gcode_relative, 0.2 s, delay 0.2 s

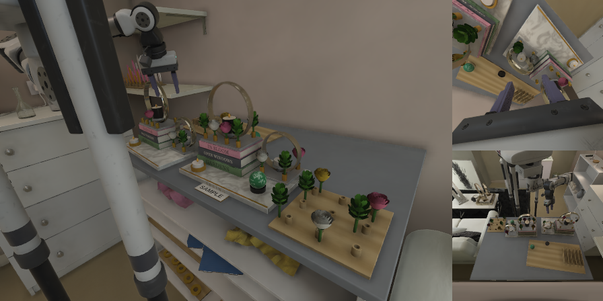R 575 -2 253, 32 6 -95, -35 94 -6, 57. Base. Camera -133 -405 351, 88 26 -39, 25 -96 -7

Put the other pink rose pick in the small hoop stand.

G91 G1 X-21.4 Y-46.3 Z16.8 A-0.8 B1.6 C7.5 S57.3
